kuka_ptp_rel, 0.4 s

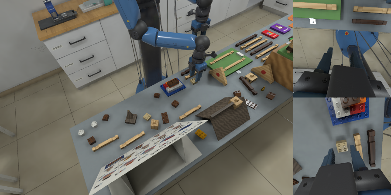R joints -49 8 80 0 -89 136, 347 90 51, 0 -1 -100, -100 -5 0, 43. L joints -2 -46 139 0 -94 2, 165 213 151, 0 0 -100, 0 -100 0, 50. Torso joints 747. Base. Camera 864 -355 750, -58 15 -80, 39 92 -11

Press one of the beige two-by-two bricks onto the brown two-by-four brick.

R: PTP_REL {A1 -0.04, A2 0.19, A3 -1.04, A4 -0.02, A5 0.82, A6 0.04}
L: PTP_REL {A1 0.36, A2 0.01, A3 -0.02, A4 0.03, A5 0.01, A6 -0.36}
